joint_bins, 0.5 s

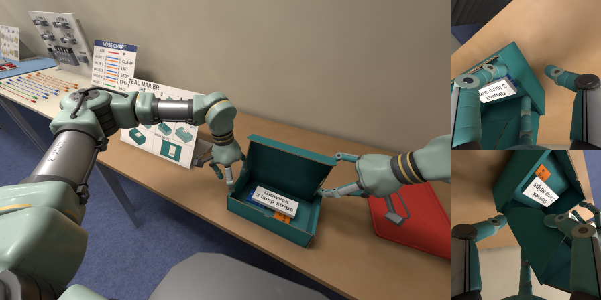R joints 65 46 -49 117 -125 95 125, 494 -125 966, 26 55 -79, -7 83 55, 68, tips 0 -41 147, 35 20 147, -39 21 147. L joints 94 40 -97 105 -109 91 118, 480 146 892, -3 -19 -98, 16 97 -19, 66, tips 0 41 147, 35 -20 146, -36 -20 147. Torso joints 304. Base. Head 20 40. Camera 103 28 1349, 72 26 -65, 35 -94 0

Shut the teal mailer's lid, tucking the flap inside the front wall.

109 139 123 162 97 109 130 100 128 128 128 128 129 128 131 128 128 114 142 142 123 147 112 112 120 128 128 128 128 128 128 128 128 128 128 128 128 128 128 128
